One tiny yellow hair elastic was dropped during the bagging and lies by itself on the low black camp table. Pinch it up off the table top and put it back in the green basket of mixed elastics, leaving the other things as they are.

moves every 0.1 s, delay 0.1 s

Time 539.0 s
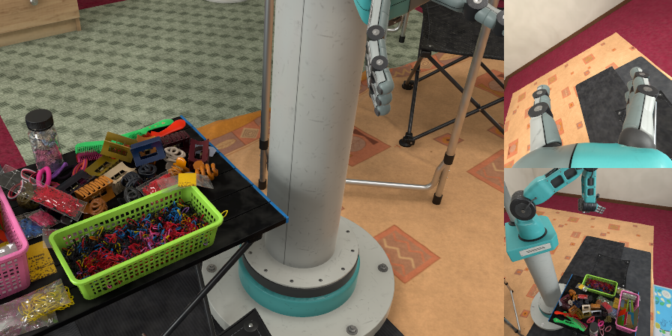C538 R543555357538541417409533475106t500436622i519562623m500562623r481562623

hold
Ri500502499r500502499
Ri500509496r500509496
Ri500512494r500512494
Ri500519488r500519488
Ri500515490r500515490
Ri500511492r500511492
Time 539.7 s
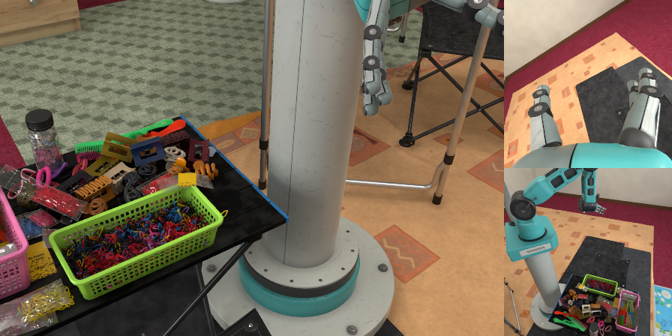C538 R543555357538541417409533474106t500436622i519578615m500562623r481578615

Ri500506495r500506495
hold
hold
R501506502500498504500t500504500m500496500
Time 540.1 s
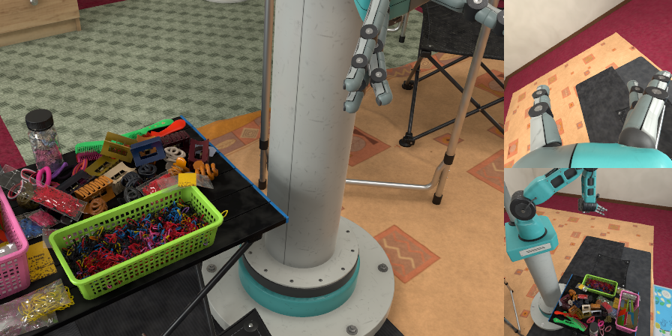C538 R543555357538541417409533474106t500436622i519585609m500562623r481585609

R502515506500494509500t500507500m500493500
R503527511500489516500t500510500m500490500
R504537516499484523500t500511499m500490499
R505543519499481527500t500509499m500490499
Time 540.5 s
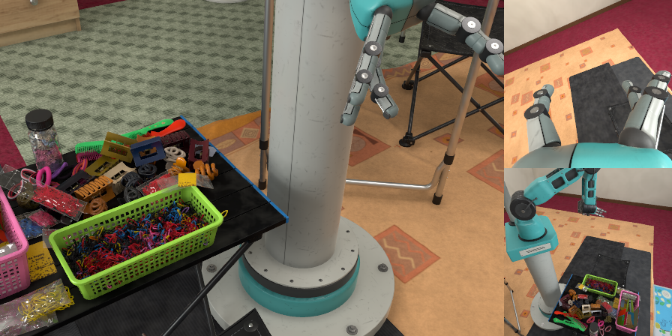C538 R544564361540548422408516463094t500444622i519585610m500553624r481585610

R505544520500480527500t500508499m500490498
R503542521500480526500t500506500m500490495
R501540523500478525500t500506499m500489491
R500540524500477525500t500506497m500489488
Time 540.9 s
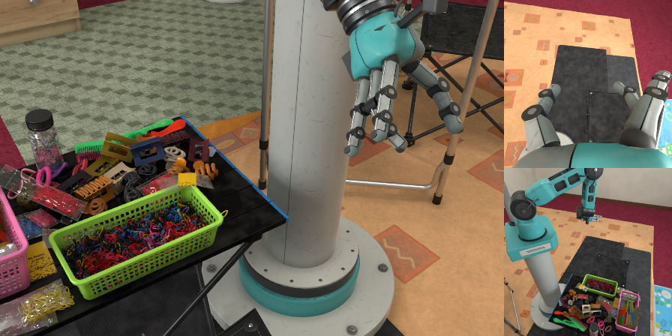C538 R546585371539565435428478434069t500454622i519585610m500538618r481585610

R500539524500477524500t500508494m500490491
R499537525500476523500t500509491m500490495
R497535526500474522500t500509489m500492498
R495534527500474521500t500510490m500497499
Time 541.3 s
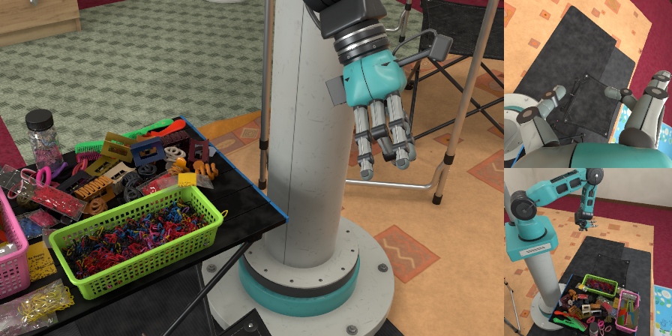C538 R546602382535578449468459415046t500464614i519585610m500525610r481585610

R495533527501474521500t500508494m500497500
R493531527501473520500t500507498m500498500
R492529527501472518500t500506500
R490528527502472518500
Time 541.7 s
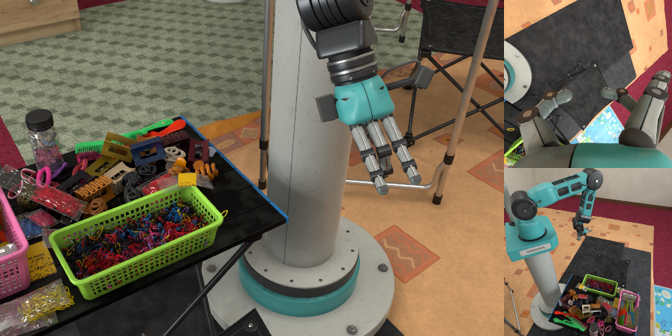C538 R543616395528588463517457411035t500473607i519585610m500523609r481585610

R490526527502472517500
R489525527502471516500
R488523527503471516500
R486521527504470515500
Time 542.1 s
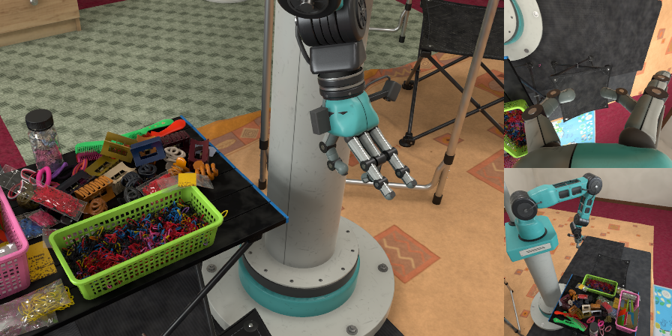C538 R538627407518595476563470428032t500476608i519585610m500522609r481585610

R486520526504470514500
R485519525504470513500
R484518525505470513500
R483516525506469512500
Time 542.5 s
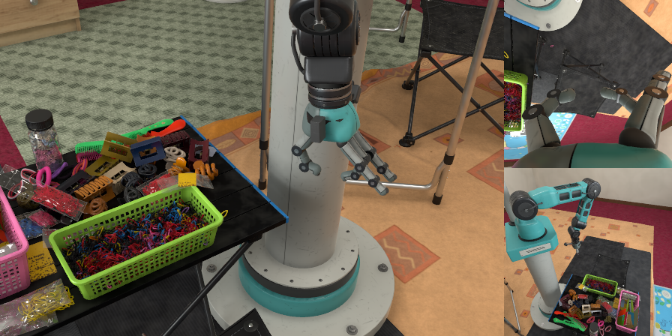C538 R531636418507599488592490463032t500476608i519585610m500522609r481585610

R483514523506469511500
R482512522506470511500
R482511522507470510500
R482510521508469510500
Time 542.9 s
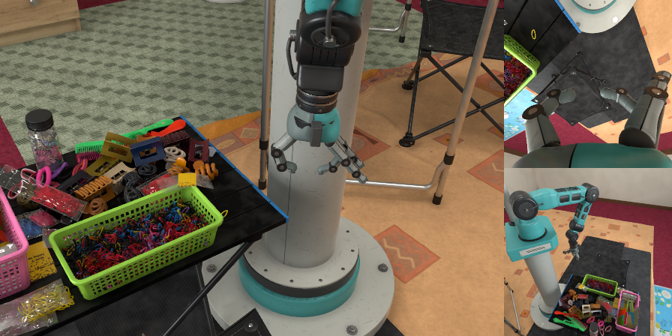C538 R523641429494600498599506509032t500476608i519585610m500522609r481585610

R481509520508469509500
R481508519509470509500
R480506517510470509500
R480505516510470508500
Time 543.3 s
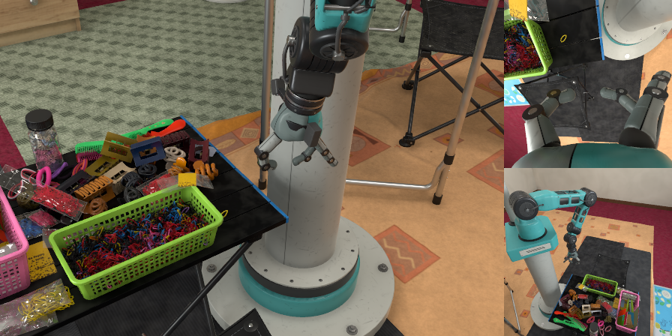C538 R515645437479598505583514554032t500476608i519585610m500522609r481585610

R480505516511469508500
R481503514511470507500
R480502512512470507500
R480502511512471507500
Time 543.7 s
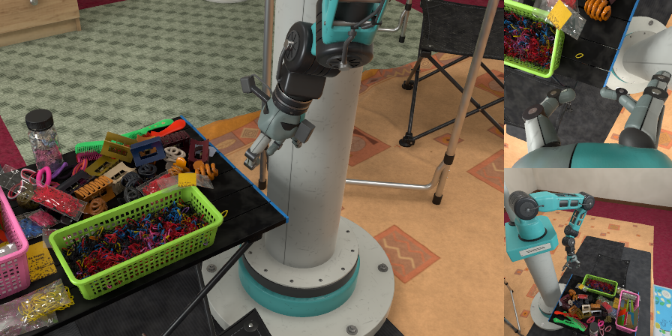C538 R506646443466593509548509587032t500476608i519585610m500522609r481585610

R481502511512471507500
R484512509511476506500
R489526505507485504500
R493535502503492502500
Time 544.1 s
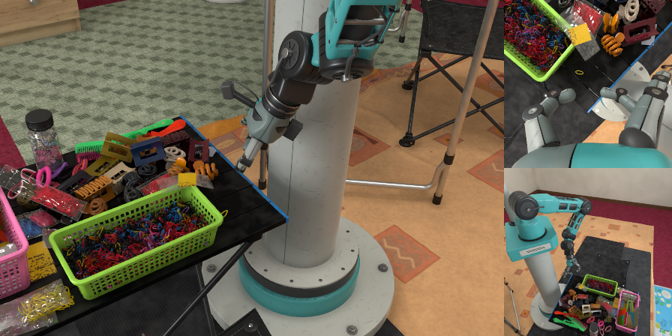C538 R499652447455589509515497599032t500476608i519585610m500522609r481585610

R496538500501497501500
R498533499
R499523499
R499513500
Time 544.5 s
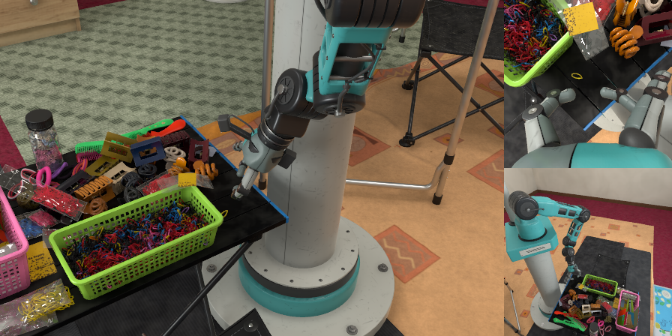C538 R497666447454588509512496599032t500476608i519585610m500522609r481585610

R500505500
hold
hold
R499502499
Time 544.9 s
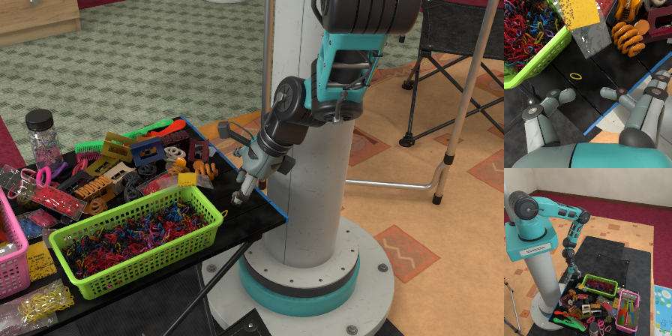C538 R497667447454588509512496599032t500476608i519585610m500522609r481585610

R496509496500499500500
R493516493500498500500
R491519492500498500500
R491519493500498500500
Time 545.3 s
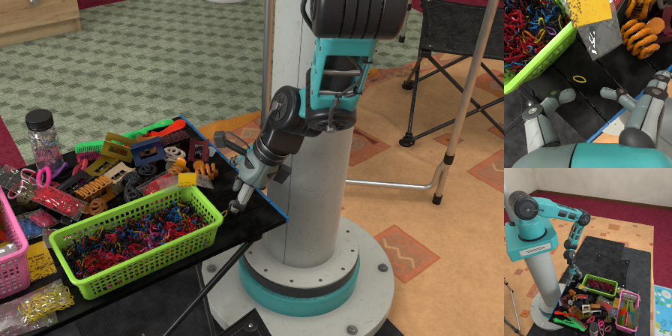C538 R495673445454588508510496599032t500476608i519585610m500522609r481585610

R492515494
R494511496500499500500
R497509499
R499508500
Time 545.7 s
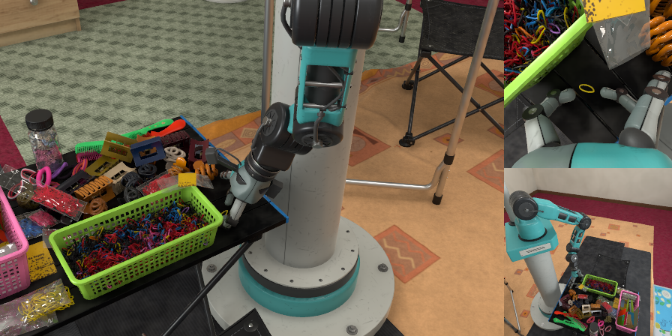C538 R492678443453588508509496600031t500476607i519585610m500522609r481587608

R500507501t500499501m500498500
Rt500501502m500495500
hold
Rt500502502m500495500
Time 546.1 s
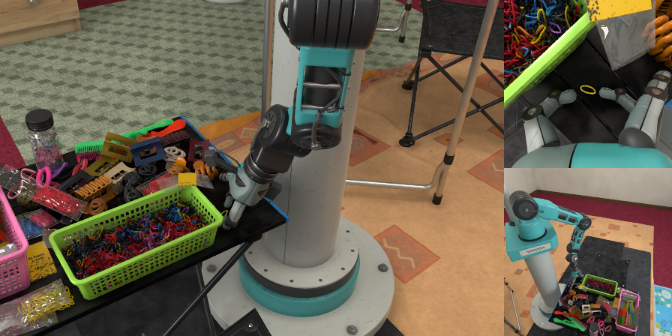C538 R492678443454588508509496600027t500478606i519585610m500519609r481588607

Rt500503502m500495500
R501506502m500495500
Rt500503502m500495500
Rt500503502m500495500
